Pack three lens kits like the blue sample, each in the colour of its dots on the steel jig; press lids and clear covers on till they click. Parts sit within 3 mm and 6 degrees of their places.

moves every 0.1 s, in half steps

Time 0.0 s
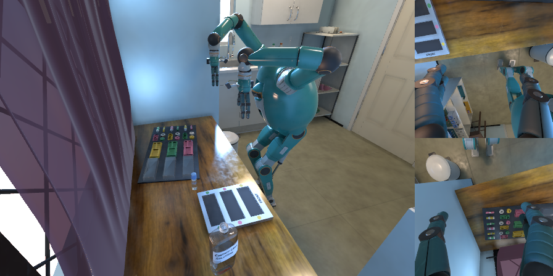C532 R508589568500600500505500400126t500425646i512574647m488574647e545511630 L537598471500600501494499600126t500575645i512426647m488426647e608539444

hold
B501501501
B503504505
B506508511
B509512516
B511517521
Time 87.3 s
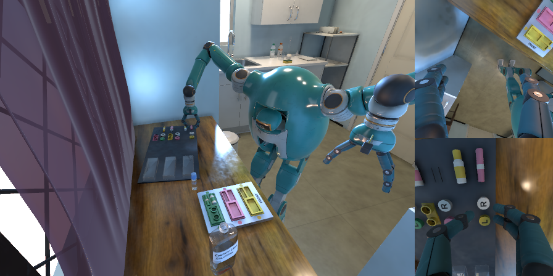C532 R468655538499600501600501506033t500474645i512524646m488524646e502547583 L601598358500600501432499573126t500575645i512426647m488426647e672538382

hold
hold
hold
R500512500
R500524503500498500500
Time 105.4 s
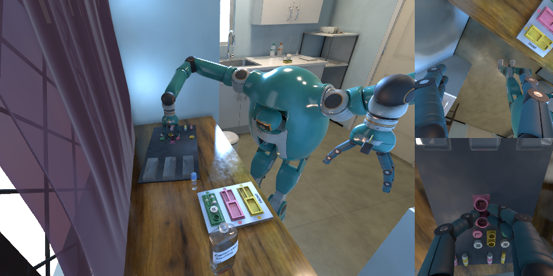C532 R446651495497600499401496489013t500484646i512513646m488513646e474564561 L601598358500600501432499573126t500575645i512426647m488426647e672538382

R591494409e476510458
R588496407499498501500
R585498407499496501500
R582496404
R581498403497498500500e470528410
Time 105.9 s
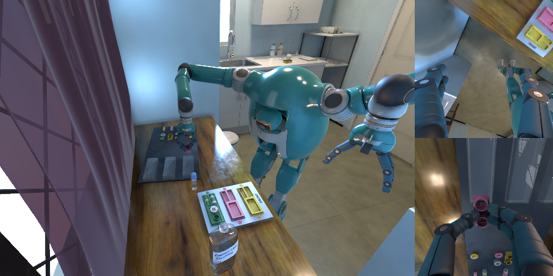C532 R469650469494600498401494486013t500484646i512513646m488513646e466570545 L601598358500600501432499573126t500575645i512426647m488426647e672538382

R579498402499496501500
R578500400499496501500
R573500396497496503500
R572502395
R569502395497498500500e514520376
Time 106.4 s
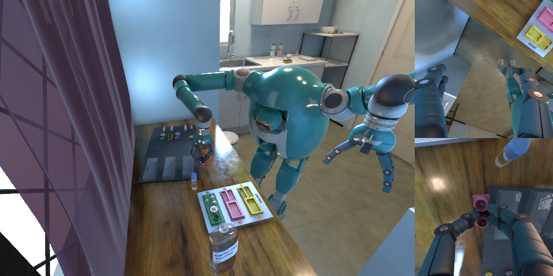C532 R490650440493600496402492483013t500484646i512513646m488513646e463578513 L601598358500600500432499573126t500575645i512426647m488426647e672538382

R567502394496496502500
R566504393497496503500
R564506391499496501500
R560506390497496503500
R558508389
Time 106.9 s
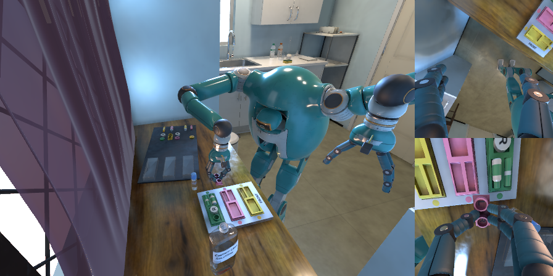C532 R507651410491599494403490480013t500484646i512513646m488513646e473583480 L601598358500600500432500573126t500575645i512426647m488426647e672538382

R557510387496496502500
R554514388496496502500
R548518398496496502500
R540522415
R524522446
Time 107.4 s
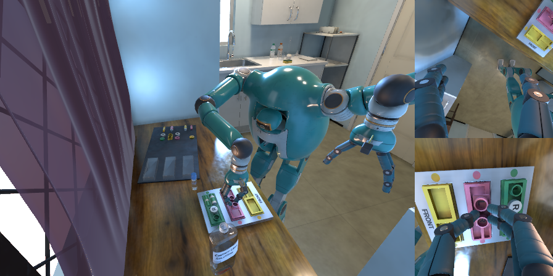C532 R521656384490599493403489477013t500484646i512513646m488513646e494587457 L601598357500600501432499573126t500575645i512426647m488426647e672538382

R510520474
R501514490499498501500
R500508497
hold
hold
hold
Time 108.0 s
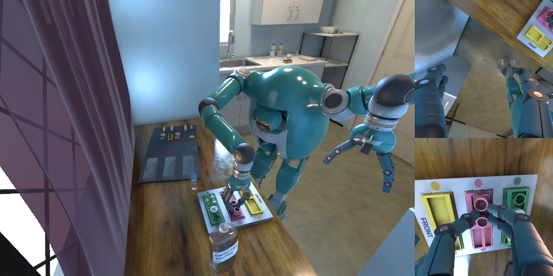C532 R521659382490599493403488477013t500484646i512513646m488513646e498589454 L601598358500600501432499573126t500575645i512426647m488426647e672538382

R500508500499502499500
R500514503
R502510507
R503504508501500499500
R500502503511500488500
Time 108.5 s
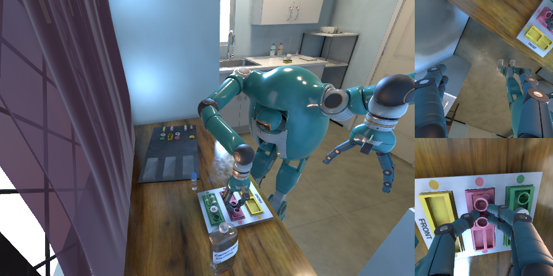C532 R522661383491599492403489478013t500484646i512513646m488513646e498590455 L601598358500600501432499573126t500575645i512426647m488426647e672538382

R496504496516500479500
R496506496513500485500
R499504499
R499502499
hold
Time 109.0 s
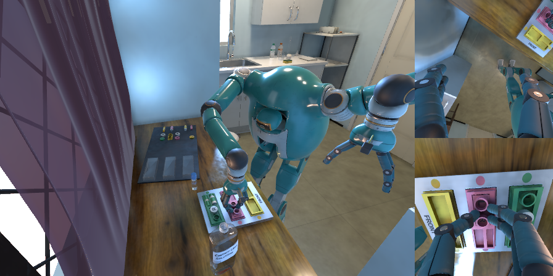C532 R521662382501600501403501477013t500484646i512513646m488513646e501591453 L601598358500600501432499573126t500575645i512426647m488426647e672538382

hold
R500502500
Rt500509497i500495499m500496499
Rt500502499i500501500m500501500
Rt500498499i500504500m500504500
Rt500497499i500505500m500505500
Rt500497500i500505501m500505501
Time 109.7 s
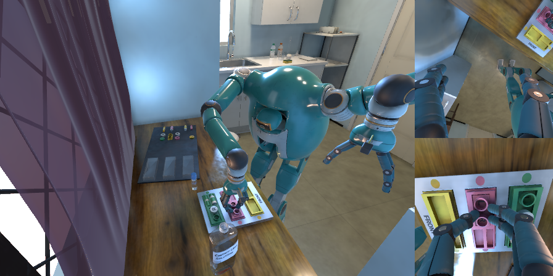C532 R521662382501600501403501477015t500483645i512515646m488515646e501591453 L601598358500600501432499573126t500575645i512426647m488426647e672538382

R500498500t500497500i500505501
R499478501m500504501
R493454507
R476438533500502500500t500500501i500499500m500501500
R457438561t500495500i500504500m500504500
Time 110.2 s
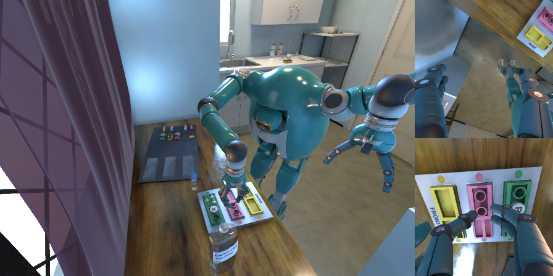C532 R519653385501600501403501478023t500480645i512520647m488520647e495587456 L601598357500600501432499573126t500575645i512426647m488426647e672538382

R440446583500504500500t500494500i500505500m500505500
R432458595t500495500m500504500
R428468602501504499500
R427474604501504499500
R427480604501504499500
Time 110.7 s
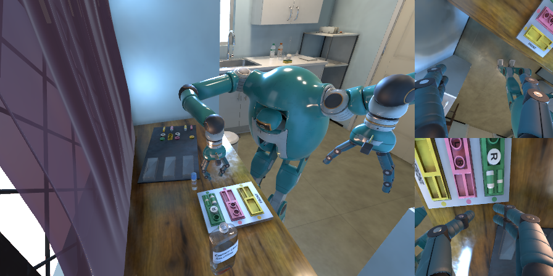C532 R501642411500600500402500481033t500475646i512524647m488524647e473580480 L601598358499600501432499573126t500575645i512426647m488426647e672538382

R427486604503504500500
R427488604503504500500
R427490604
R427490604501504499500
R427492601
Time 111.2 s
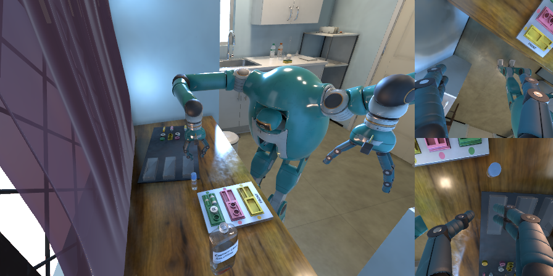C532 R480638439500600500401500484033t500474646i512524647m488524647e463576512 L601598358499600501432499573126t500575645i512426647m488426647e672538382

R428496602501504501500
R427498604501504501500e508470606
R427500604
R427502604500504500500
R427504604
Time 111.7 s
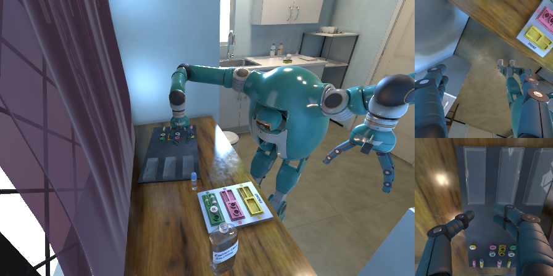C532 R460638468500600500401500487033t500474646i512524647m488524647e466569542 L601598358500600501432499573126t500575645i512426647m488426647e672538382

R427506601501504501500
R427508601
R427510604501504499500
R427514604500504500500
R427518601500504500500
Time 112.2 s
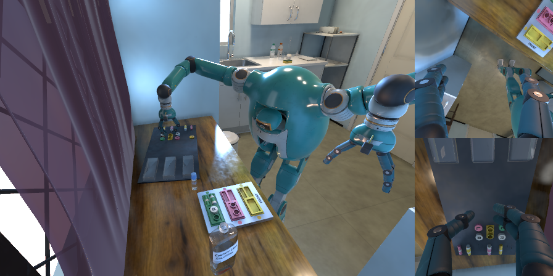C532 R440640497500600500400500491033t500474646i512524647m488524647e474563561 L601598358500600501432499573126t500575645i512426647m488426647e672538382

R428524599501504501500
R431532596501504501500
R441544584
R453552565500502500500
R474546536
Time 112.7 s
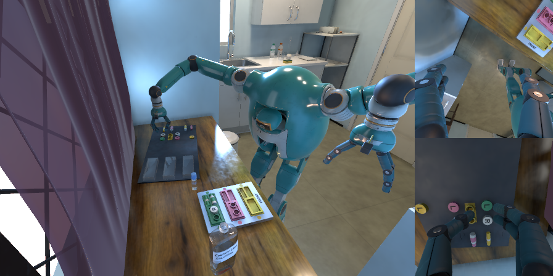C532 R425649519501600500400501493033t500474646i512524647m488524647e477563565 L601598358500600501432499573126t500575645i512426647m488426647e672538382

R492532512
R499518501
R500508500
hold
hold
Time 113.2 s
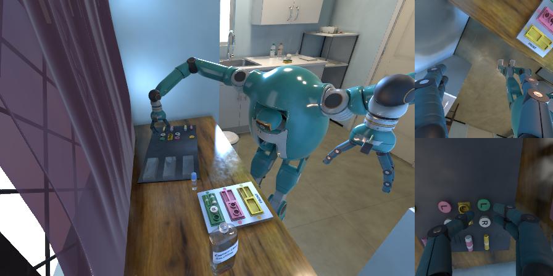C532 R423655522501600500400501494033t500474646i512524647m488524647e476565564 L601598358500600501432499573126t500575645i512426647m488426647e672538382

hold
R500512500
R500524500
R500532500e495506490
R501534501
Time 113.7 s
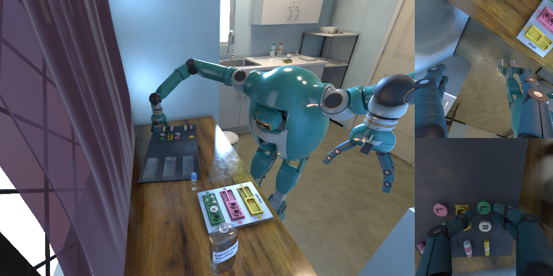C532 R423661522501600500400501494033t500474646i512524647m488524647e475567563 L601598358500600501432499573126t500575645i512426647m488426647e672538382

R500532500
R501534501
R500522500
R500512500t500504500i500495500m500495500
Rt500505500
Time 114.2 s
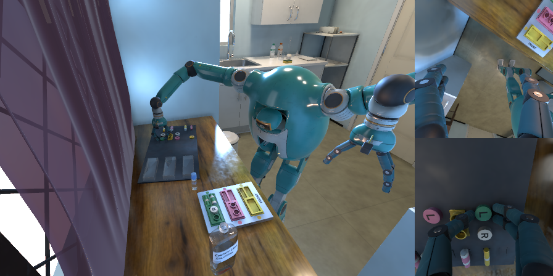C532 R422666522500600500400500494030t500476646i512523647m488523647e474570561 L601598358500600501432499573126t500575645i512426647m488426647e672538382

R501504499500500500500t500505500i500495500m500495500
Rt500505500i500495500m500494500
Rt500501500i500499500
R503506500m500494500
Rt500503499i500497499m500497499
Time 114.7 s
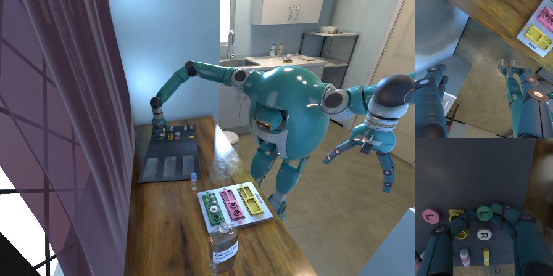C532 R422666522500600500400500494025t500478646i512520647m488520647e474570561 L601598358500600501432499573126t500575645i512426647m488426647e672538382

Rt500507498i500494498m500495498
Rt500511496i500492497m500493497
Rt500512496i500491497m500492497
R500500500
R500480500i500492498m500493498
R503452497
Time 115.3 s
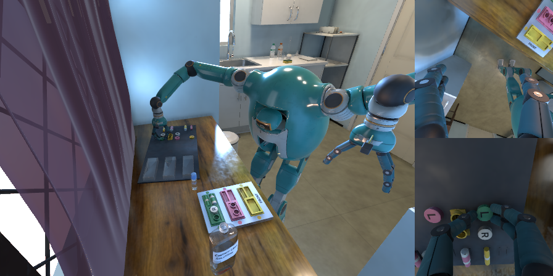C532 R422665522501600500400501494022t500480645i512519646m488519646e474569562 L601598358500600501432499573126t500575645i512426647m488426647e672538382

R509422484497500500500
R519404466497498500500
R533410441496496499500
R545426419496496499500
R551442406496498499500
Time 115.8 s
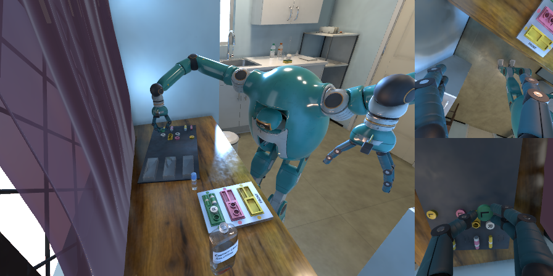C532 R429642510500600497400500492022t500480645i512519647m488519646e477561565 L601598358500600501432499573126t500575645i512426647m488426647e672538382

R553454400496498499500
R557464396494496498500
R559472394494496498500
R559478394494496498500e470512449
R559480394494496500500
